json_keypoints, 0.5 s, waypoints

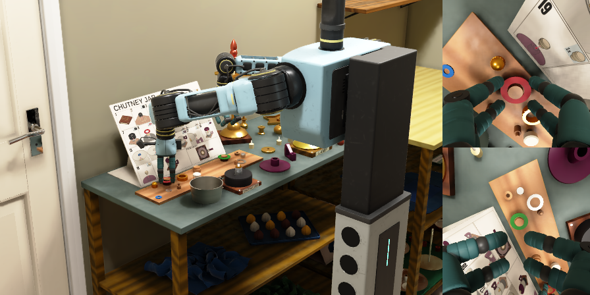R 549 -119 130, 0 0 -100, -92 38 0, 17, tips 19 -17 109, 19 16 109, -19 16 109, -19 -16 109. L 547 160 36, 0 1 -100, 74 -68 0, 31, tips 19 24 131, 19 -23 131, -19 -23 131, -19 24 131. Base. Camera -919 1446 887, 64 -67 -36, -73 -69 -1
{"right": {"points": [548.8, -119.1, 249.7, 566.1, -125.7, 129.7, 532.3, -111.7, 129.7], "thumb": [18.6, -16.7, 108.9], "index": [18.6, 16.1, 108.8], "middle": [-18.6, 16.3, 109.0], "ring": [-18.6, -16.0, 108.6]}, "left": {"points": [546.3, 159.3, 156.1, 565.5, 142.7, 36.1, 527.9, 177.2, 36.1], "thumb": [18.8, 23.7, 131.3], "index": [18.6, -23.5, 130.6], "middle": [-18.6, -23.4, 131.0], "ring": [-18.6, 24.1, 131.2]}, "base": [0.0, 0.0, 0.000]}

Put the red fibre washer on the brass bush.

{"right": {"points": [548.9, -119.0, 249.6, 566.0, -125.6, 129.7, 532.6, -111.7, 129.6], "thumb": [18.6, -16.0, 108.3], "index": [18.6, 15.7, 108.9], "middle": [-18.6, 16.4, 108.5], "ring": [-18.6, -16.2, 108.7]}, "left": {"points": [546.4, 159.5, 156.1, 560.1, 148.0, 36.2, 533.8, 172.1, 36.1], "thumb": [18.8, 14.8, 131.1], "index": [18.6, -17.2, 130.6], "middle": [-18.6, -15.5, 131.0], "ring": [-18.6, 16.2, 131.2]}}
